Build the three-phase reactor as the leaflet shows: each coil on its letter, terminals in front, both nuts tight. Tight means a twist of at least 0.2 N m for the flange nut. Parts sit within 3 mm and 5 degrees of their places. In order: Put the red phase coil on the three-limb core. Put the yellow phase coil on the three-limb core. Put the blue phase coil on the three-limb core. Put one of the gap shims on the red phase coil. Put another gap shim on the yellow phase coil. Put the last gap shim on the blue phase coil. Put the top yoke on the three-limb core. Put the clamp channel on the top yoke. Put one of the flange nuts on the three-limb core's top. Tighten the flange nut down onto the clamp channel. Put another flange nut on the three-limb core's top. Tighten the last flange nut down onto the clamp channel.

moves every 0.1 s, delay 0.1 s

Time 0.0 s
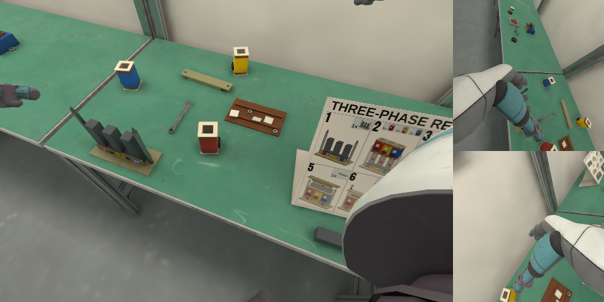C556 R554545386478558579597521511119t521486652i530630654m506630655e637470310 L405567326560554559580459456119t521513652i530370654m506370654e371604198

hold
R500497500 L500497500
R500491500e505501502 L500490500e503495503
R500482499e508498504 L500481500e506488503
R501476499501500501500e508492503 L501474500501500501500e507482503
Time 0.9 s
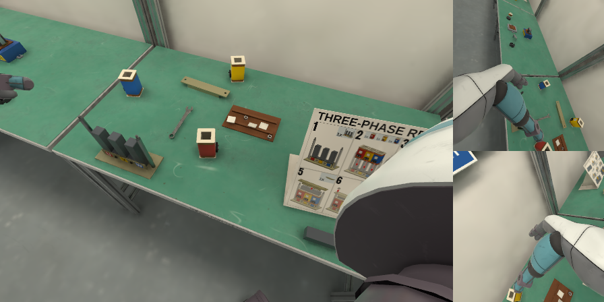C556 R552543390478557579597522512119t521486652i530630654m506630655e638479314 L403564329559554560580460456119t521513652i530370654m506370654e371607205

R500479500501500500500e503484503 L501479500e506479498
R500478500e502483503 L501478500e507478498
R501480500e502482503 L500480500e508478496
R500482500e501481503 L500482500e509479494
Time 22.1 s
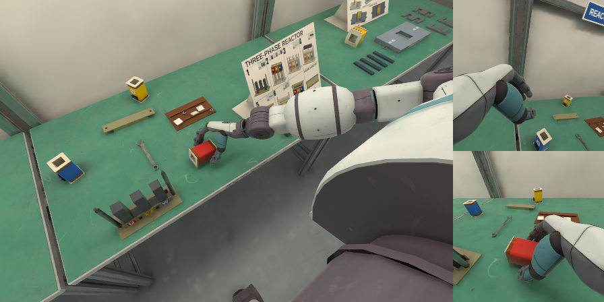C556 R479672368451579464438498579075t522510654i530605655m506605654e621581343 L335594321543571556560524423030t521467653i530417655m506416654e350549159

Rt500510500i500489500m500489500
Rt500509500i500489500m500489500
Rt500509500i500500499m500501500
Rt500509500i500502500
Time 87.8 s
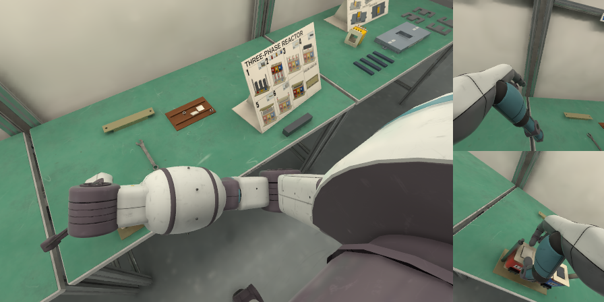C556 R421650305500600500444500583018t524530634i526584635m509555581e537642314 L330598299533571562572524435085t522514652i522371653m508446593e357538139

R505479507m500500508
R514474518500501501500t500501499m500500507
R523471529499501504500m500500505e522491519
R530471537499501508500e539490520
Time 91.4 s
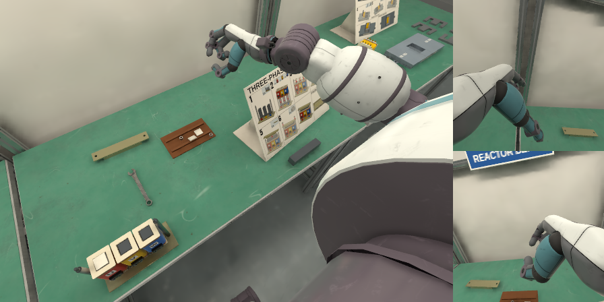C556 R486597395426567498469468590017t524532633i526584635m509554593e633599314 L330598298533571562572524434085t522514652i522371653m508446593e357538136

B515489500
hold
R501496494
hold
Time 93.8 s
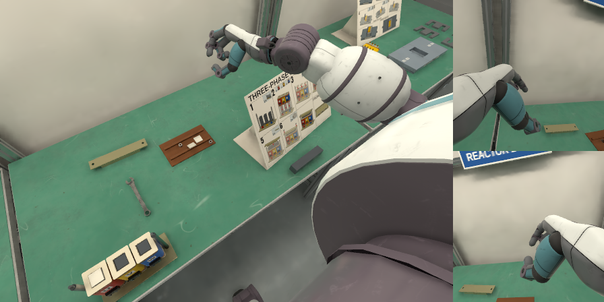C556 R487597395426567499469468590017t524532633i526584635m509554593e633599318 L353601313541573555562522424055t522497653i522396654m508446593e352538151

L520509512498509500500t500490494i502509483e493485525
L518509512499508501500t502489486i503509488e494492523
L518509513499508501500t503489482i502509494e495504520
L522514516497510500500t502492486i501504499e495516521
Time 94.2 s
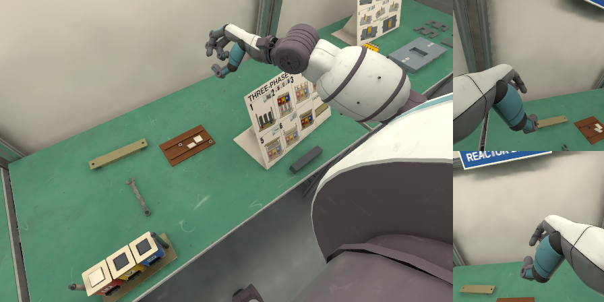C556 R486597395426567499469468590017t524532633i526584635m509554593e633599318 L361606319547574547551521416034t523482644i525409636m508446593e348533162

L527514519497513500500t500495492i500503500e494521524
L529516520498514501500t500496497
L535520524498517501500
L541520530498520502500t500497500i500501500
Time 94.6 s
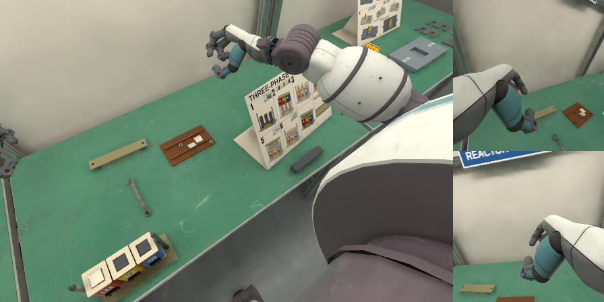C556 R487597395426567498469468590017t524532633i526584635m509554593e633599317 L374612326555576534533518407024t524474633i525413635m508446593e346541172

L546527532497521502500t500497500e499526555
L546527533497521502500t500499500i500502500e502523560
L546526533497522503500t501496499i501505499m500500498e505523562
L547530531497522503500t500498500i500499500m501500500e509525564
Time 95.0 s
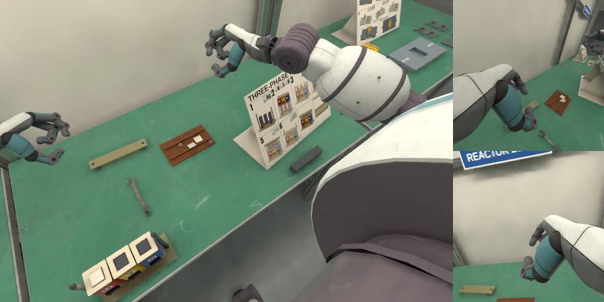C556 R486597395426567499469468590017t524532633i526584635m509554593e633599318 L393623340560579512501514401021t524472633i525415635m508446593e345553195

L547527532498521503500i500498500m500500501e514522565
L546525532498521504500m500500501e519520566
L547529531498522504500i500499500e524521567
L547529531498522504500e529520568
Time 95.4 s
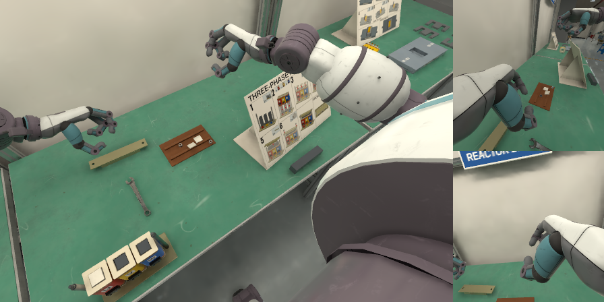C556 R486597395426567499469468590017t524532633i526584635m509554593e633599318 L414636352556582489467510406019t524470633i525414635m508446593e351563224

L547528532499521505500e535518567
L547528532499521505500e541516567
L547530530500521505500e548517566
L548532529500521505500e554517563
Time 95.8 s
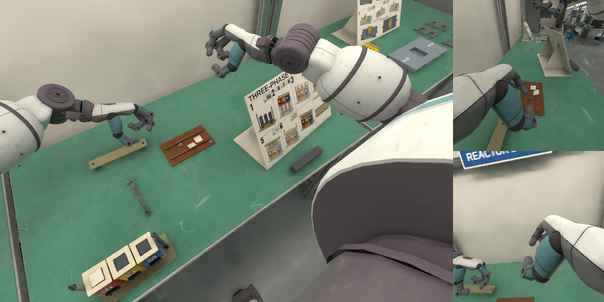C556 R487597395426567499469468590017t524532633i526584635m509554593e633599318 L434648365545584470438505422019t524470633i525414635m508446593e366572254

L546531529500518504500e559516558
L545533528500515504500e562517551
L540533525501510503500e560517541
L535531522501507503500e557516532
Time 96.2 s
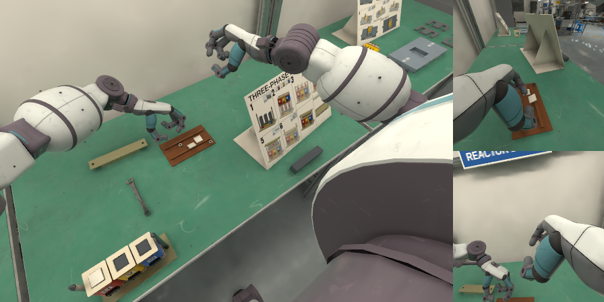C556 R487597395426567498469468590017t524532633i526584635m509554593e633599318 L453662377532586460420502440019t524470633i525414635m508446593e391580279

L524527515e545513522
L514522508501501501500e531513511
L504513504e514509503
hold
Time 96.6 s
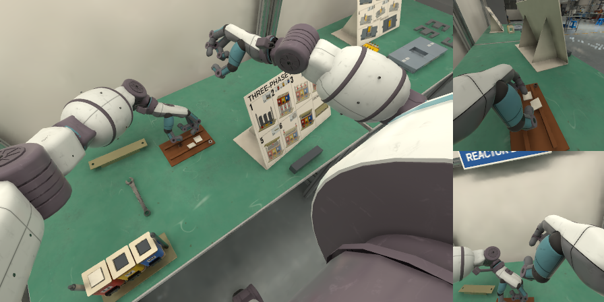C556 R486597395426567499469468590017t524532633i526584635m509554593e632599318 L462673383529586459417502444019t524470633i525414635m508446593e411587290

hold
hold
L505500493501500502500
L510501487501500504500
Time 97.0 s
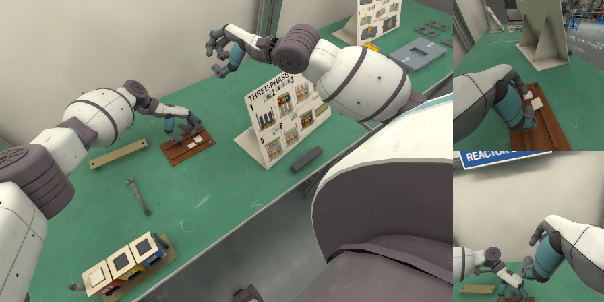C556 R487597395426567499469468590017t524532633i526584635m509554593e633599318 L462674383529587460417501444019t524470633i525414635m508446593e412588290

L509504487501501504500
L506507491501501503500
L504509496
L502508500
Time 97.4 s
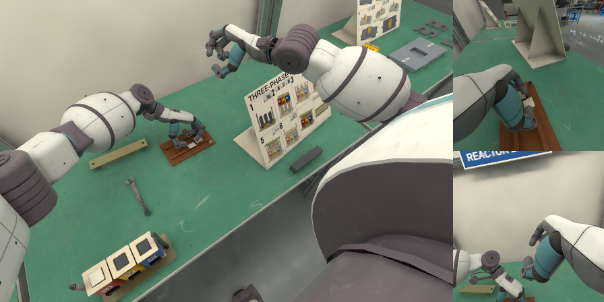C556 R487597395426567499469468590017t524532633i526584635m509554593e633599318 L465676378523589461417497445019t524470633i525414635m508446593e406587287

L500506501
L500504500
L500503499
L500503499
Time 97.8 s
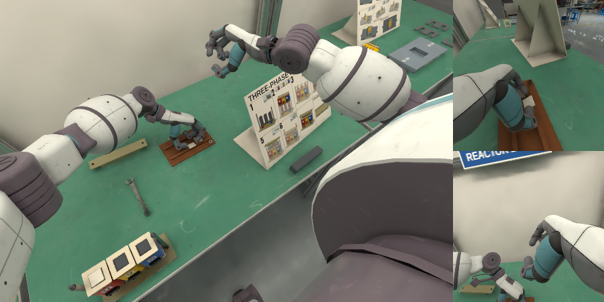C556 R487597395426567499469468590017t524532633i526584635m509554593e633599318 L466678378523589461417497445019t524470633i525414635m508446593e407589287

L500503500
L500502501
hold
L500501500
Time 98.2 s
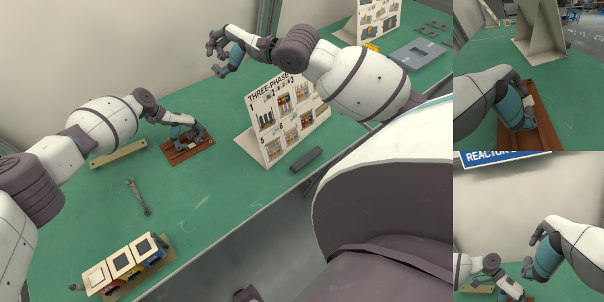C556 R487597395426567499469468590017t524532633i526584635m509554593e633599318 L466680378523589461417497445019t524470633i525414635m508446593e408589287

Lt500498500i500502500
Lt500495500i500505500
hold
Li501505500
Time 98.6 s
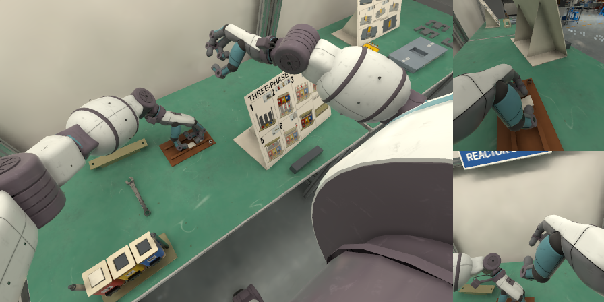C556 R487597395426567499469468590017t524532633i526584635m509554593e633599318 L466680379524589461417497445015t524467633i526417635m508446593e408590287

Li501504500
Lt500499500i501504500
Lt500503500i499500500
Lt500500499i500501499m500500499
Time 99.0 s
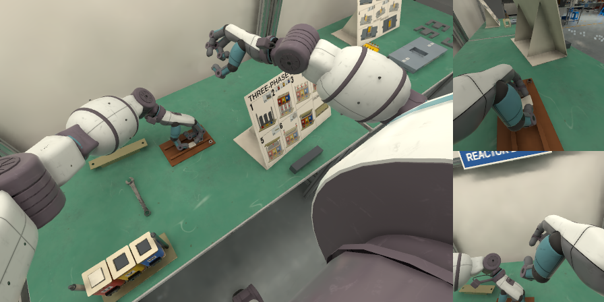C556 R487597395426567499469468590017t524532633i526584635m509554593e633599318 L466680379523589461417497445011t524465633i527421635m508446593e408590287

Lt500499499i500502499m500501496
Lt500496499i500504499
Lm500500496
Lm500500496
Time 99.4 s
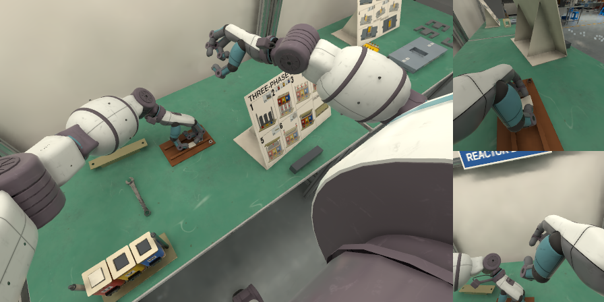C556 R487597395426567499469468590017t524532633i526584635m509554593e633599318 L466680378523589461417497445011t524465633i526421635m508447589e408590287

L500500500m500500496
L500499500m500500496
L500496500m500500496
L500491500
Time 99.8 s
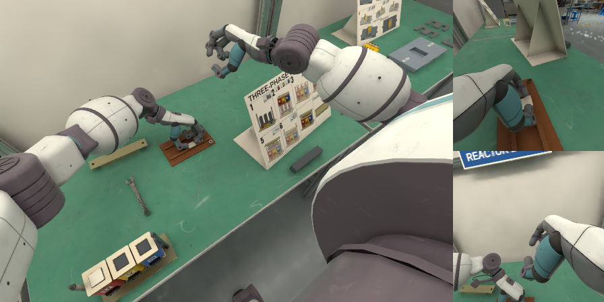C556 R487597395426567498469468590017t524532633i526584635m509554593e633599318 L466679378523589461417497445011t524465633i526421635m508446584e408589287

L499485498m500499497
L498481494501500500500e480486494
L495474484e465481485
L491468472502499501500e451477476
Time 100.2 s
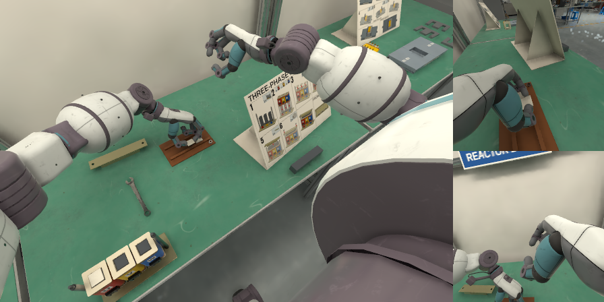C556 R486597395426567498469468590017t524532633i526584635m509554593e633599318 L465672376523589462417497445011t524465633i526421635m508445581e402586285

L487468457504499502500e442475464
L485469448505499502500e440472456
L484472443506499503500e444471453
L484477440506500503500e450472451
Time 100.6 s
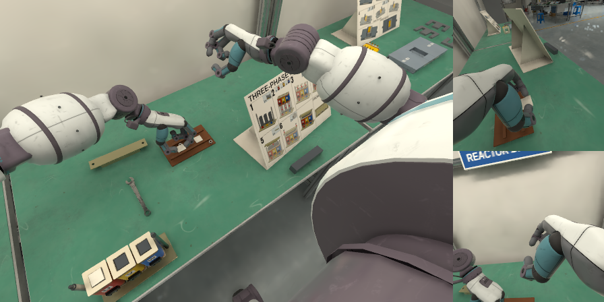C556 R487597395426567498469468590017t524532633i526584635m509554593e633599318 L460659358519593468418497443012t524465633i526421635m508445581e379574271

L484478440507500503500e455471449
L483481439507499503500e461472448
L483483438506499504500
L483483438506500504500
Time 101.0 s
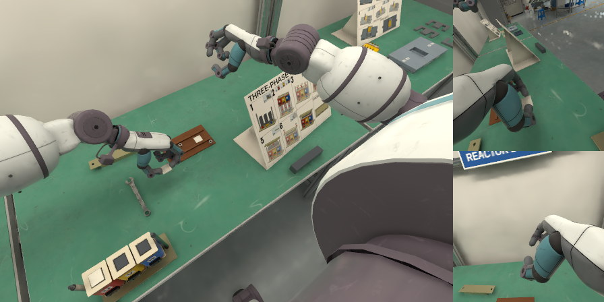C556 R487597395426567498469468590017t524532633i526584635m509554593e633599317 L452651332513597480419499442012t524465633i526421635m508445581e359561248

L484485438506500504500
L483486438506499504500e478479439
L483487438506499504500e482481436
L483489438506500504500e486487431
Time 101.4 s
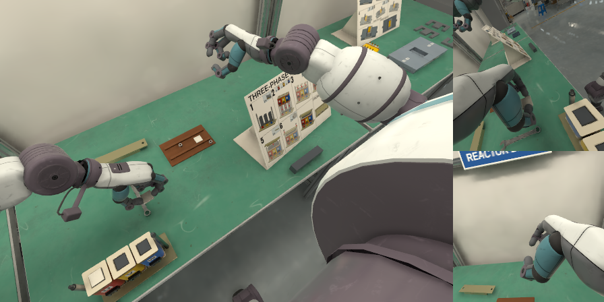C556 R487597395426567498469468590017t524532633i526584635m509554593e633599318 L445645306506599491420500440012t524465633i526421635m508445581e348551223

L483493438506500504500e491493427
L484497440505500504500e496496425
L486503448503500503500e501499435
L488510458501500502500e504501450
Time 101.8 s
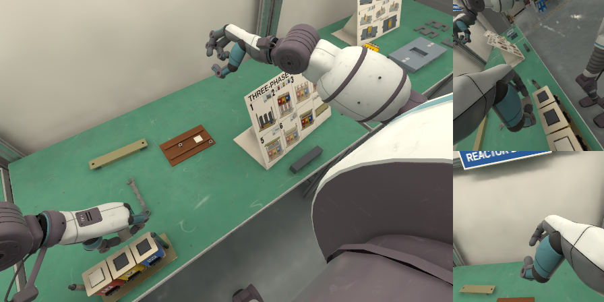C556 R487597395426567499469468590017t524532633i526584635m509554593e633599318 L438642280500600501420501440012t524465633i526421635m508445581e345547191

L492515474e503503472
L496514489
L498509498
hold
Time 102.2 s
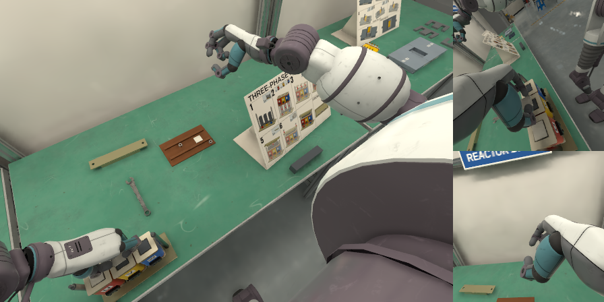C556 R486597395426567499469468590017t524532633i526584635m509554593e633599318 L435647271499600501420500440012t524465633i526421635m508445581e346548176

hold
L500500499
hold
hold
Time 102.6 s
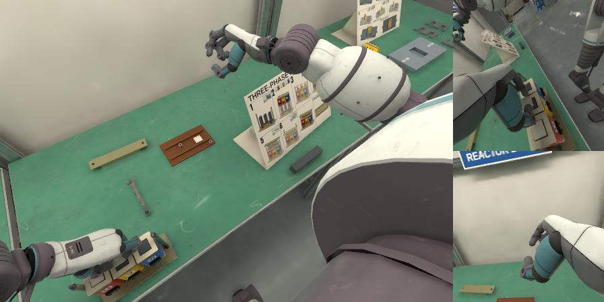C556 R486597395426567499469468590017t524532633i526584635m509554593e633599318 L435648270499600501420500440012t524465633i526421635m508445581e346549176

L500501500
L501503499
L501505498
L501505498
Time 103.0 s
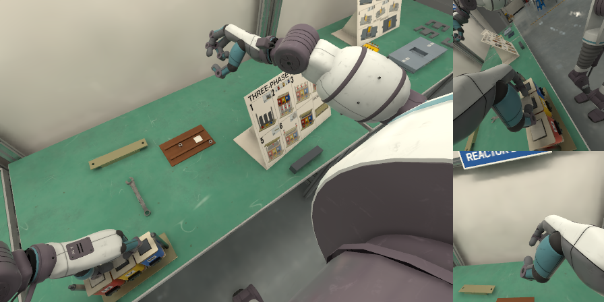C556 R486597395426567498469468590017t524532633i526584635m509554593e633599318 L435649270499600501420500440012t524465633i526421635m508445581e346549176

L500505499
L500506500
L500506500
L500505499
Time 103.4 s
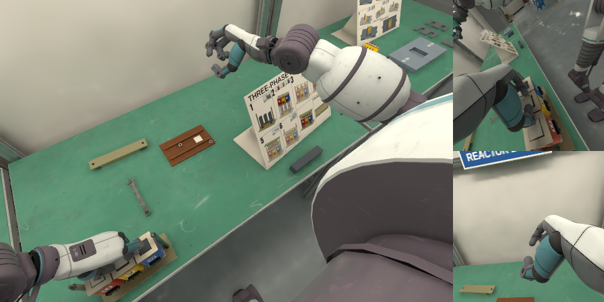C556 R486597395426567499469468590017t524532633i526584635m509554593e633599318 L435651270499600501420500440012t524465633i526421635m508445581e346550176

L500503500
L500500500
hold
hold
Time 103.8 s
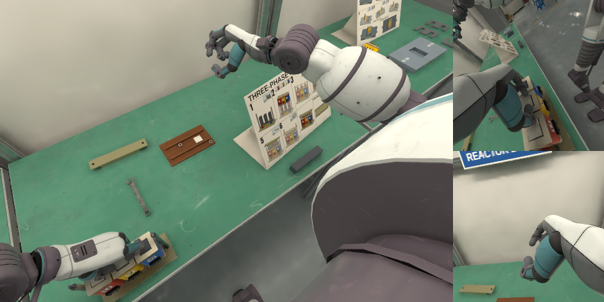C556 R486597395426567498469468590017t524532633i526584635m509554593e633599318 L435652270499600501420500440012t524465634i526421635m508445581e346551177

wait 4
Lt500499500i500501500
Lt500501500i500499500
hold
Lt500501500
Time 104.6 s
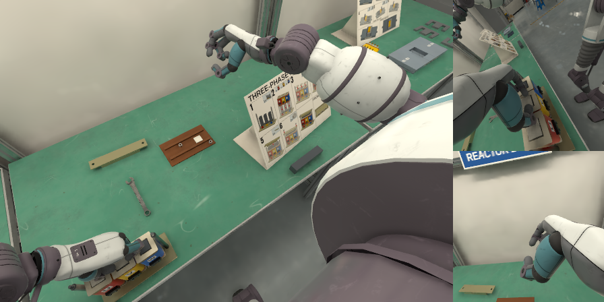C556 R486597395426567499469468590017t524532633i526584635m509554593e633599318 L435652270499600501420500440012t524466634i526421635m508445581e346551177

Lt500502500i500498500
Lt500503500i499497500
Lt500503500i499495500
Li499495500
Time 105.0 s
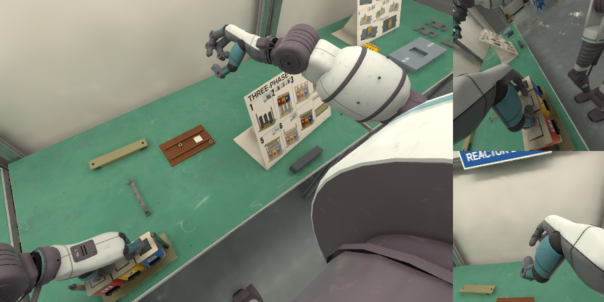C556 R486597395426567499469468590017t524532633i526584635m509554593e633599318 L435652270499600501420500440016t524468634i526419635m508445581e346551177

hold
hold
hold
L500494500
L500488500
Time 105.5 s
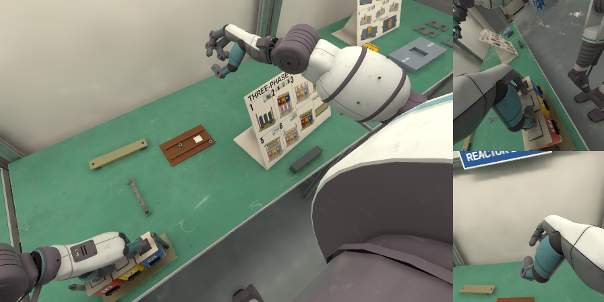C556 R486597395426567499469468590017t524532633i526584635m509554593e633599318 L435652270499600501420500440019t524470634i525415635m508445581e346551177

L499483500m500501504
L495480501t500499500m500500507
L481475505500498499500m500501509
L468472509499494498500m500500507
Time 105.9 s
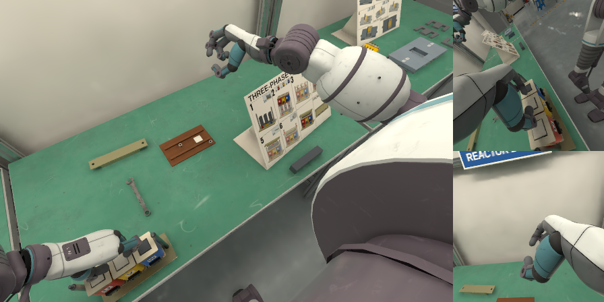C556 R486597395426567498469468590017t524532633i526584635m509554593e633599318 L434645270499600501420500440019t524470634i525415635m508446584e346548174

L457472512498489496500m500500505
L452474513497485493500
L449476513497481491500
L449477513497477490500m500500501e509493472
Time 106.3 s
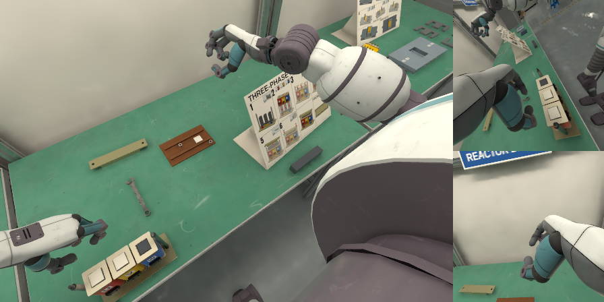C556 R486597395426567498469468590017t524532633i526584635m509554593e633599318 L418633274506600499430503429018t524469634i525414635m508446592e349542161

L448478513498475490500e509493473
L448479513499475490500
L448481512501475489500
L448481511502474489500
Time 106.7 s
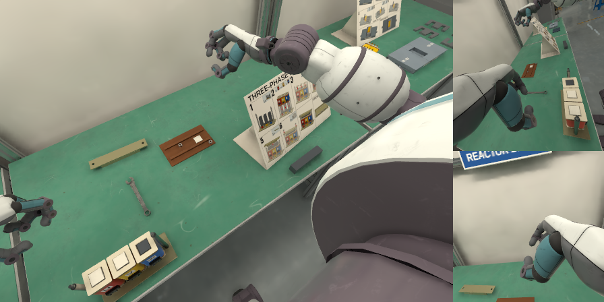C556 R486597395426567498469468590017t524532633i526584635m509554593e633599318 L396623280522598501460510409018t524469634i525414635m508446593e353540149

L448481511503474490500
L449481511504475490500
L450481511505475490500
L450482510505475491500
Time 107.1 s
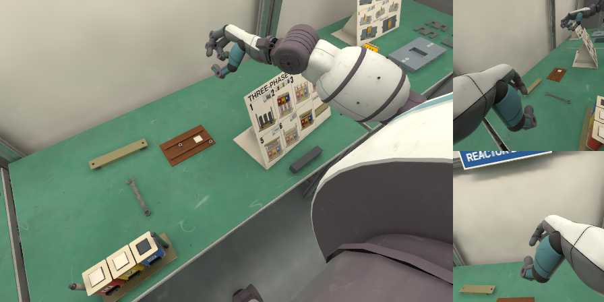C556 R486597395426567499469468590017t524532633i526584635m509554593e633599318 L374614285535592516499517401018t524469634i525414635m508446593e357540141

L450482510507475492500
L451483510508475493500
L456485509507477494500
L462487509507479495500
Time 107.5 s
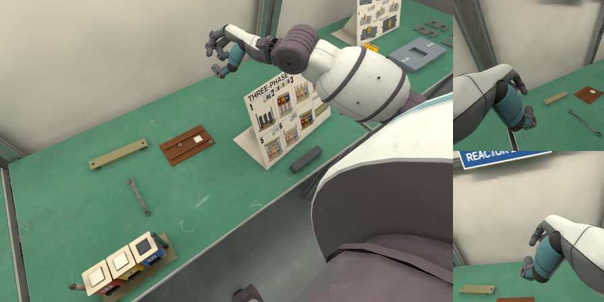C556 R486597395426567498469468590017t524532633i526584635m509554593e633599318 L352605290538585537538523410018t524469634i525414635m508446593e359540136

L466488508507481496500
L471490507506485498500
L475491506505487499500
L477492505505487499500
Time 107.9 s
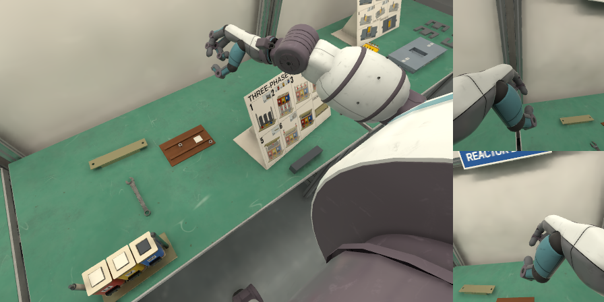C556 R486597395426567499469468590017t524532633i526584635m509554593e633599318 L337600294531578555563527427018t524469634i525414635m508446593e360540136

L475491506505487498500
L469489508506487498500
L463486510506486499500
L460485511505488500500
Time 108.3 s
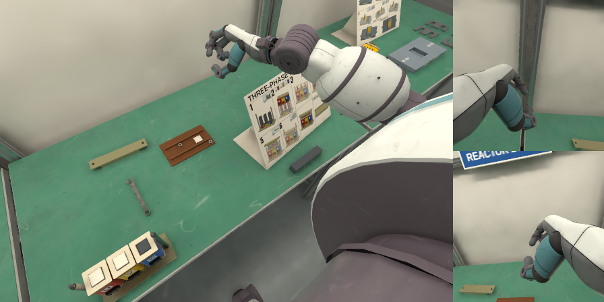C556 R486597395426567499469468590017t524532633i526584635m509554593e632599318 L324595297521572566577530443018t524469634i525414635m508446593e359540137

L459485511504490500500
L465487510503494500500
L475490508
L486495504500499501500
